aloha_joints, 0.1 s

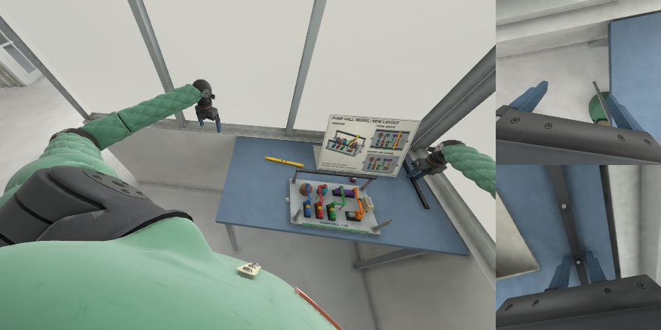R joints 72 31 -93 38 91 -70 -13, 1008 -472 16, 0 0 -100, 33 -94 0, 30. L joints 19 68 -21 105 70 -94 22, 658 589 169, 0 0 -100, 0 -100 0, 110. Torso joints 800. Base. Camera 131 41 752, 54 31 -78, 50 -87 0
[0.332, 1.194, -0.372, 1.833, 1.220, -1.639, 0.378, 1.00, 1.261, 0.549, -1.630, 0.660, 1.586, -1.219, -0.225, 0.27, 0.800, 0.000, 0.000, 0.000]

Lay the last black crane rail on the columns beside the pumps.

[0.332, 1.194, -0.372, 1.833, 1.220, -1.639, 0.379, 1.00, 1.261, 0.548, -1.629, 0.659, 1.586, -1.219, -0.226, 0.07, 0.800, 0.000, 0.000, 0.000]
